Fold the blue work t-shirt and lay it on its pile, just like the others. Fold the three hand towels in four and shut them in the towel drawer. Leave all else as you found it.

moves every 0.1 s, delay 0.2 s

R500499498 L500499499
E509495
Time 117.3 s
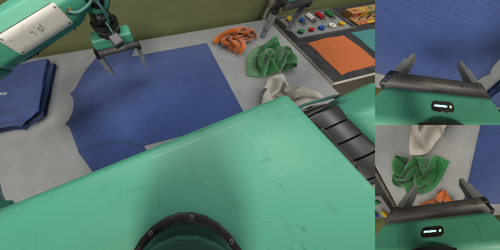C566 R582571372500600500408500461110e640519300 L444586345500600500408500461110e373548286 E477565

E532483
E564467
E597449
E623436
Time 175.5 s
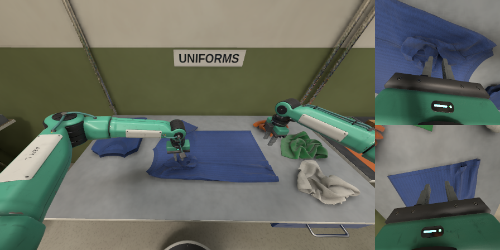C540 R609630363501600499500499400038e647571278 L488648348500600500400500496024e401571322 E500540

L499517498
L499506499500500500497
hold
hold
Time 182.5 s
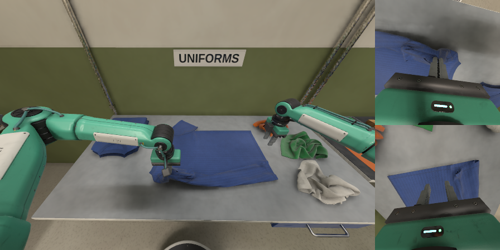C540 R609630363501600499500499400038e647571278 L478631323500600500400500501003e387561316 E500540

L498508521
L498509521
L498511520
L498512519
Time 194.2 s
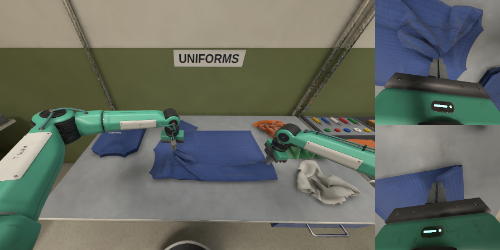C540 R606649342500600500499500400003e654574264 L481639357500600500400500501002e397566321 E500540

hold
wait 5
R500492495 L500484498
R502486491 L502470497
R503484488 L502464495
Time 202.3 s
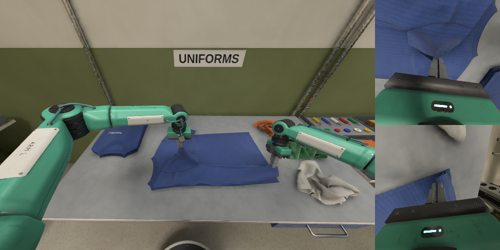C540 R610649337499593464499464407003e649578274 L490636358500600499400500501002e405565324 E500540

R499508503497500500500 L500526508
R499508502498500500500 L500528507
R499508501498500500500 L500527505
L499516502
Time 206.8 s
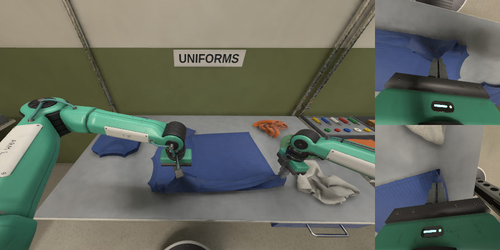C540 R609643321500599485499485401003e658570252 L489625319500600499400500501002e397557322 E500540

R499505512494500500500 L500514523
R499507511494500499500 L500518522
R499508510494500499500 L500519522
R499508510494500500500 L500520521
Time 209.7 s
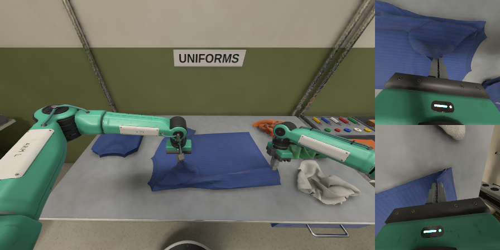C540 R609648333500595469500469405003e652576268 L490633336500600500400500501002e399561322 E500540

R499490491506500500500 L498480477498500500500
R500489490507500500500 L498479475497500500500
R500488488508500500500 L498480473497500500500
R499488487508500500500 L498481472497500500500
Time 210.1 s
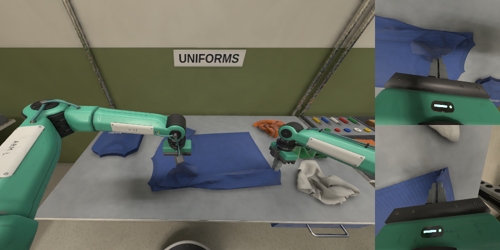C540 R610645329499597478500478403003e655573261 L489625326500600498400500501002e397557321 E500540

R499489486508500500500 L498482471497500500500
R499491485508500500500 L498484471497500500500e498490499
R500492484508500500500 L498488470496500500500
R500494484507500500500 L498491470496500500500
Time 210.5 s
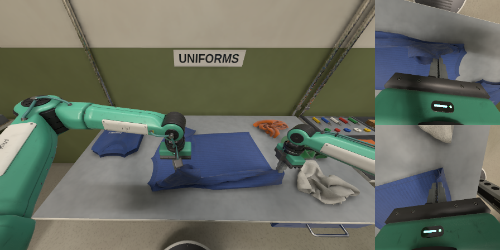C540 R610640324499599490500490401003e658569250 L489617315500600494400500501002e396553321 E500540

R499496484505500500500 L498496470496500500500
R499499483503500500500 L498500470495500499500
R499501481 L498504469494500499500
R499503480501500500500 L498507469494500500500
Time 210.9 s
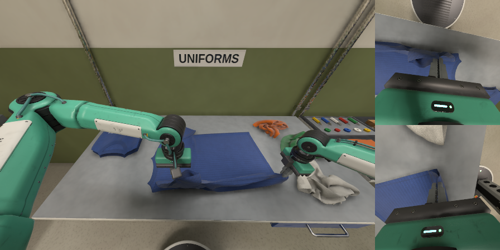C540 R609639318499600499500499400003e660566241 L488614302500599489400500501002e396553321 E500540

R500504479 L499510469494500500500e505509503
R500505480 L499512469494500500500e504510503
R499506482 L498512470494500500500
R499507484 L498513471493500500500
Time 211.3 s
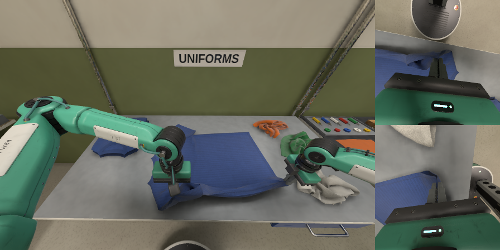C540 R610641309499600500500500400003e661563234 L488619289500598480400500501002e398558322 E500540

R499507485e500501492 L498514473493500500500
R499509486 L499517474493500500500
R499510487 L499519474493500500500e504521501
R500510489 L498518476493500500500e504517500
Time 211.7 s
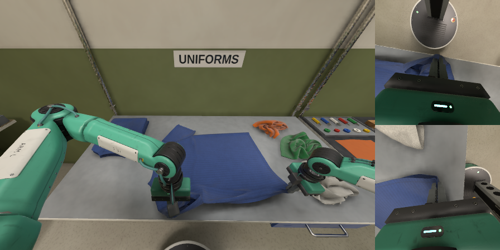C540 R609644303499600500500500400003e661561230 L487624277500595470400500501002e400565323 E500540

R500506493 L498511485495500499500e501513498
L499504495e498504499
Le500502499
R499499499
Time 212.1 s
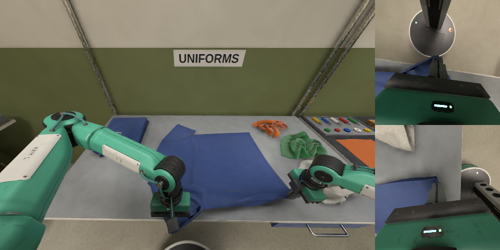C540 R609648299499600500500500400003e661561229 L487630270500593462400500501002e400570323 E500540

L499499499
hold
hold
hold
hold
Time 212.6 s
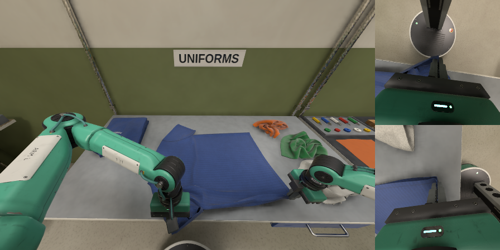C540 R609648299499600500500500400003e661561229 L487631270500593462400500501002e400571323 E500540

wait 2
R499495506 L500493510504500500500
R499491513 L500487521507500500500
R499490515 L500485526508500500500
R499490515 L500487526507500501500
R498491513 L500487526507500501500
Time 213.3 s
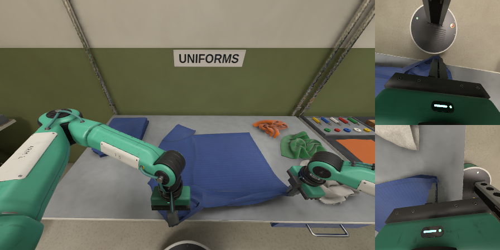C540 R609645304499600500500500400003e661562231 L487626277500595470400500501002e400565323 E500540

R499493512 L500488527507500500500
R499494511 L500488527506500500500e496484498
R499494510e499503510 L500488527505500500500e496485498
R499494509 L500487528505500500500
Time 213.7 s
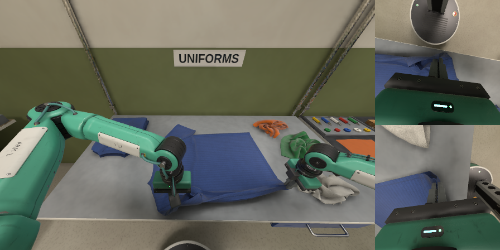C540 R609642309499600500500500400003e661564235 L488620289499598479400500501002e398558322 E500540

R499494509 L500489528506500500500
R499497509 L500493527505500500500
R500496510 L500493528505500500500
R499498510499500499500 L500497528505500500500
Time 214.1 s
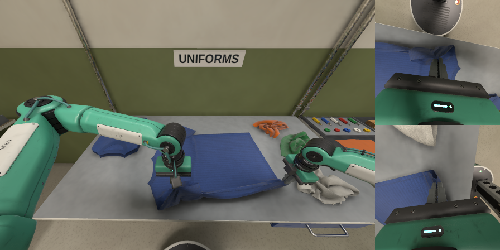C540 R609641314499600500500500400003e661565239 L488617302499599486400499501002e397555321 E500540

R499499510497500499500 L500500528505500500500
R499500511495500500500 L500504528504500500500
R499501511494500500500 L500508528504500499500
R499502511494500499500 L500511527504500499500e500502500
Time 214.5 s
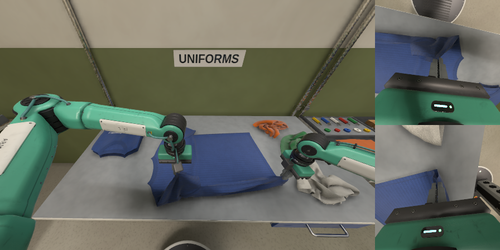C540 R610641318500600495500495400003e660568245 L489617314499600492400499501002e397554321 E500540

R499502511494500499500e495504523 L500512527504500500500
R499503511494500500500e494502523 L501512526505500500500
R499503511494500500500 L500512525504500500500
R499505509494500499500 L500514524
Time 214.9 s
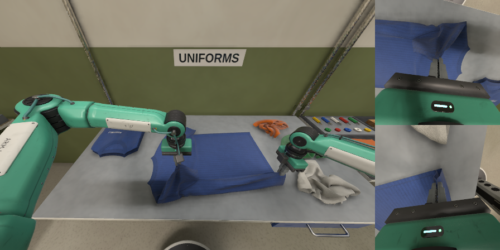C540 R610642324500599486500486401003e658570254 L490622326500600498400500501002e398555321 E500540

R499504510494500499500 L500516524501500500500
R499505510494500500500 L500517523
R499507509493500500500 L500519522
R499508508493500500500 L499520520
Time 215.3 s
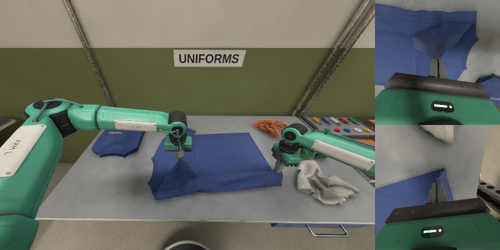C540 R610645328501597476500476403003e655573262 L490629337499600500400499501002e400559322 E500540

R499508508494500500500 L499521520
R499508508494500500500 L500522518
R499508507495500500500 L500522517
R499509506495500500500 L500523516
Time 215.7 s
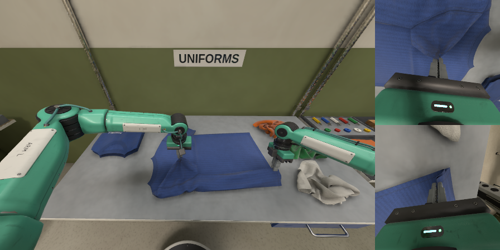C540 R610649332500594467500467406003e651576270 L490639346499600500400499501002e402565323 E500540

R499510506496500500500 L500524515
R499511506496500499500 L499525513
R500510505496500499500 L499524511
R499506503 L499515506
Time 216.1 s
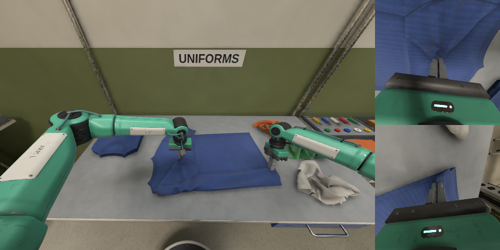C540 R610654336500592460499460408003e648579275 L490649353500600500400500501002e405571324 E500540

R499501500499500500500
hold
hold
hold
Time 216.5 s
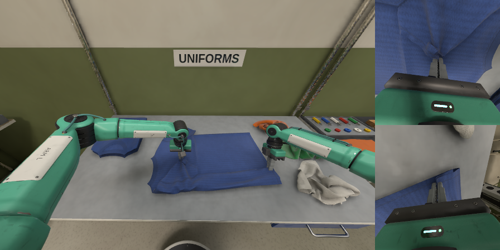C540 R610655336500591458499458409003e646580277 L490653355500600500400500501002e406573324 E500540

L499500500
hold
R498500501500500500514 L499501501500500500514
R494501503 L499505505
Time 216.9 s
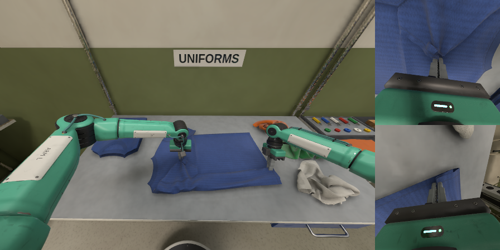C540 R610655336500591458499458409003e646580277 L490654355500600500400500501002e406573324 E500540

R493498505501500500519 L499503508500498500521
R496492506503500500500 L499495508500494500500
R498486507506500500503 L498485507500489499503
R498480509508500500500 L496478508501485499500
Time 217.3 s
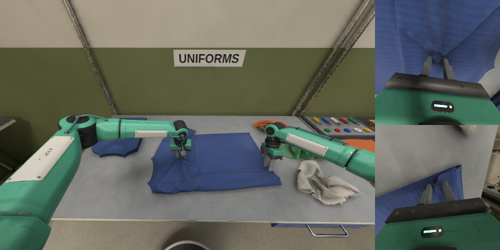C540 R608655339500591459499459409030e645581278 L490654358499600500400499497028e407574324 E500540

R497477512509500500503 L494476510501483500504
R496476514509500500500 L493477511500483500500
R495480514508500500500 L493480510500483500500
R493483514506500500500e498493506 L492483508500482500500
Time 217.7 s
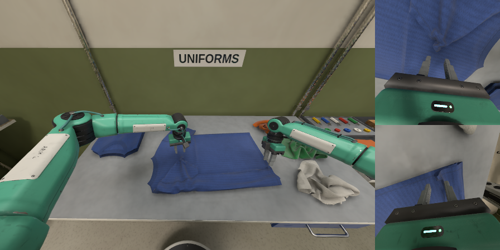C540 R607646344500596471500471404036e647577277 L489645363500600500404500473035e406570324 E500540

R491484514505499500500 L490485507500482500500
R489485514504499500500 L489486507500483500500
R487486513504499500500 L488487507500483500500
R484487514504499500500 L486488507500483500500
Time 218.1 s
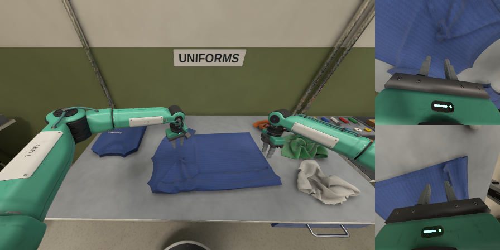C540 R604639350500598479500479402036e646575280 L485638366500600500414500449035e403566323 E500540

R481487514505499500500 L484488506500483500500
R479487515505499500500 L483488505500482500500e490492496
R477488515505500500500 L482489505500482500500
R474489515504500500500 L480490505500483500500
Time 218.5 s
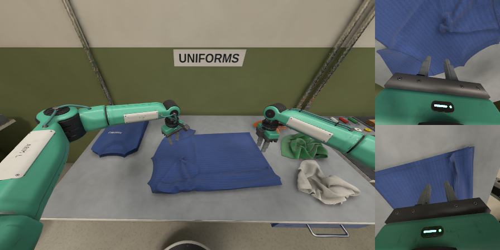C540 R596634357500599485502485401036e643574284 L479634369500600500431500428035e399564322 E500540

R472490515504499500500 L479492505500483500500
R470490516505499500500 L478491505501483500500
R469491516505499501500 L477492504501483500500
R467492516505499501500 L475493503500482500500
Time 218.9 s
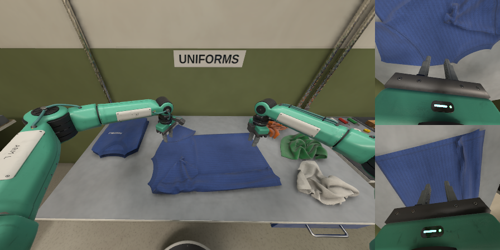C540 R585631364500600492503492400036e638575291 L470631372500600500452500413035e394563319 E500540

R465494516504499500500 L474495502500482500500
R463496516504499500500 L473497502500483500500
R471497513504499500500 L478498502500487500500
R486497506 L489499500
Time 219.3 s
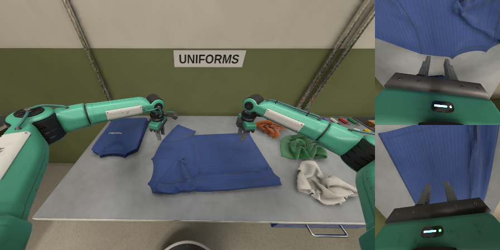C540 R570629372500600498504498400036e629576300 L459629373500600500476500403035e386562316 E500540

R497498500 L498499499500498500500
hold
hold
hold
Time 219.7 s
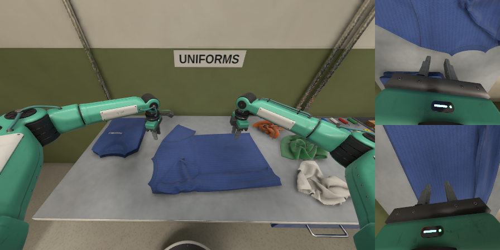C540 R567628373500600500505500400036e627576302 L457629374501600500482500402035e385562315 E500540

hold
B504494500
B512483500
B520470500
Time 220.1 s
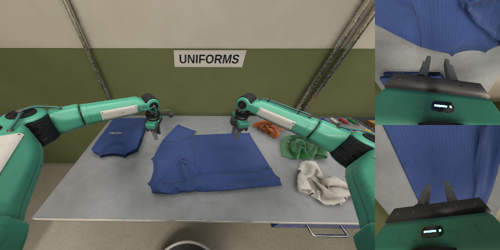C540 R567628373500600500505500400036e628576303 L457629374501600500482500402035e386562315 E500540

B527461500
B531454500
B533451500
B533451500
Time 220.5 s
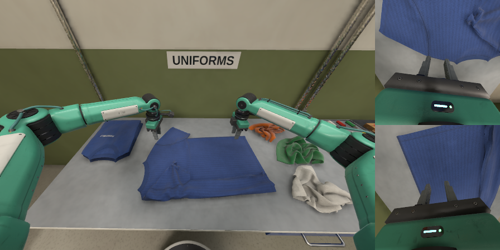C540 R567629374500600500505500400036e627576302 L457629374501600500482500402035e386562315 E500540

B531455500
B526462500
L498499498 B520471500
B512482500
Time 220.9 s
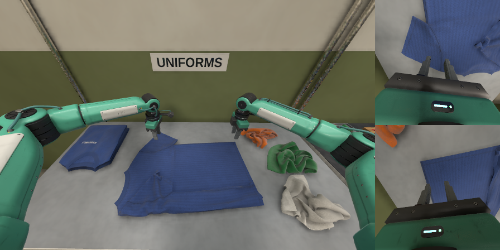C541 R567629373500600500505500400036e627576301 L456629374500600500482500402035e384562314 E500540

hold
hold
hold
hold
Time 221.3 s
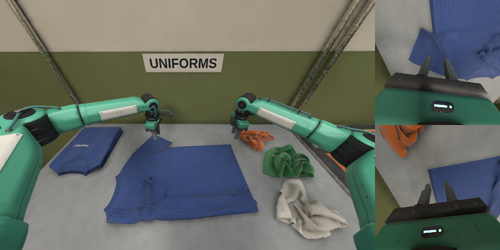C540 R566628373500600500505500400036e627576302 L456628373501600500482500402035e384562314 E500540

hold
hold
hold
hold
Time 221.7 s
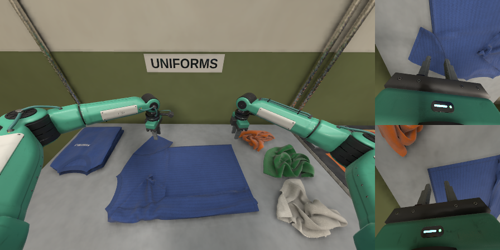C540 R567628373500600500505500400036e627576302 L457629374501600500482500402035e385562314 E500540

hold
hold
R500500499 L500500499
R500506499e498507502 L500506499e502508501
R500514499e498516502 L500514499e502516501
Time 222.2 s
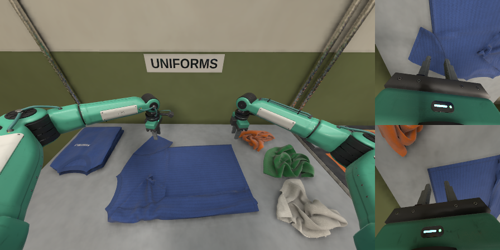C540 R567628373500600500505500400036e628576302 L457629374501600500482500402035e385562315 E500540

R500521499e498524502 L500521499e502524501
R499523499e497525502 L500523500e502526501
R499523499e497523502 L499524499e502524501
R499519499e498520502 L499519499e502520501
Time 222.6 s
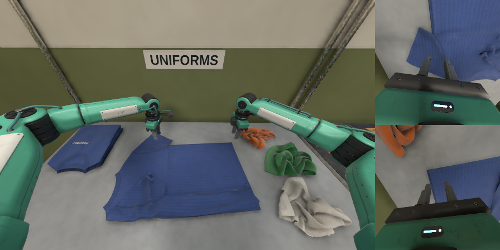C540 R567629373500600500505500400036e627577302 L457629374501600500482500402035e385563315 E500540

R500512499e498516502 L500512498e502516501
L500503499
hold
hold
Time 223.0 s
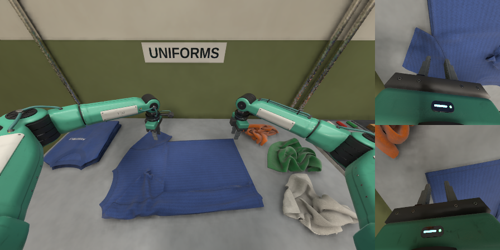C540 R567628373500600500505500400036e627576302 L457629374501600500482500402035e385562315 E500540

hold
hold
R499501502499500500500 L493501513499494500500
R499502505 L487502528499488500500
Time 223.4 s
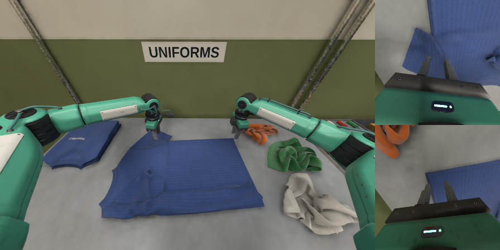C540 R567628373500600500505500400036e627576302 L457629374501600500482500402035e385562315 E500540

R499504507498500500500 L484503535498486500500
R499504507 L484503535498486500500
R500503507498500500500 L484503534499485500500
R500502507 L484503533499485501500
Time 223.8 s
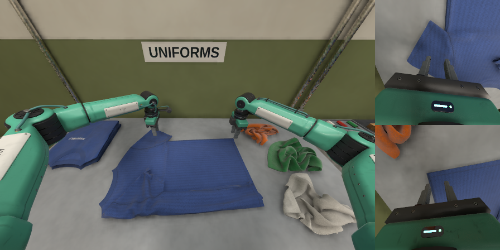C540 R567630376500600498505498400036e625576304 L452630386501600497499497400035e391563318 E500540

R499502507499500499500 L484502534499486501500
R499502506499500499500 L485502532499487501500
R499501503499500500500 L491501519500492500500
L497499506501497500500
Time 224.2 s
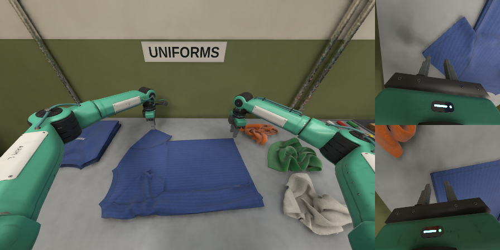C540 R567631379500600496505496400036e621577307 L445631401501600495520494402035e401566322 E500540

R500498499
hold
hold
hold
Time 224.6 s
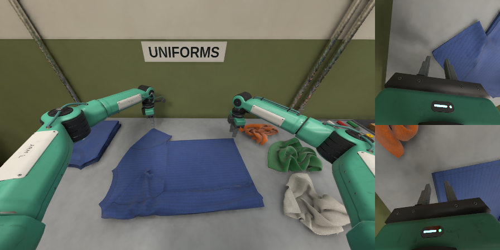C540 R567631380500600495505495400036e621577307 L443631404501600495525495403035e403566323 E500540

R500500499
L501499499
hold
hold
